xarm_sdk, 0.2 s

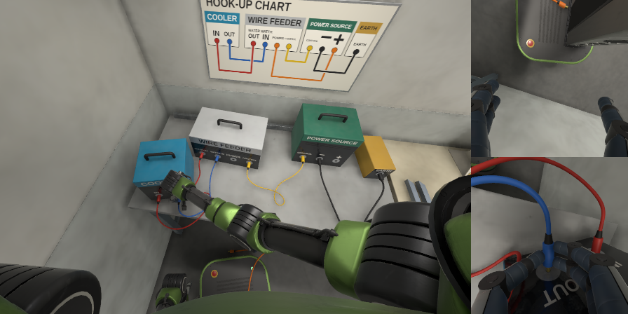R 463 225 930, 10 44 -89, -8 90 44, 9, tips 0 -14 144, 12 13 146, -12 10 146. L 36 216 751, -1 0 -100, -100 0 1, 126, tips 0 75 145, 12 -74 147, -12 -74 147. Base. Head -7 57. Camera 101 -6 1820, 54 -6 -84, -12 -99 0
right.set_servo_cartesian([462.9, 224.5, 929.6, 153.9, 7.1, -178.3])
right.set_gripper_position(60)
right.move_thumb(0.0, -14.3, 144.2)
right.move_index(11.5, 12.9, 146.4)
right.move_middle(-11.5, 10.3, 146.4)
left.set_servo_cartesian([36.1, 216.3, 750.6, 179.1, 0.0, -90.1])
left.set_gripper_position(850)
left.move_thumb(0.0, 75.2, 145.4)
left.move_index(11.5, -74.1, 146.5)
left.move_middle(-11.5, -74.1, 146.5)
base.move(0.0, 0.0, 0.0)
head.move(-6.8, 57.3)

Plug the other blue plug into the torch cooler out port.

right.set_servo_cartesian([470.3, 224.7, 930.0, 153.8, 7.2, -178.4])
right.set_gripper_position(0)
right.move_thumb(0.0, 1.8, 137.2)
right.move_index(11.5, -2.8, 139.6)
right.move_middle(-11.5, -3.6, 140.4)
left.set_servo_cartesian([36.2, 216.2, 750.7, 179.1, 0.0, -90.1])
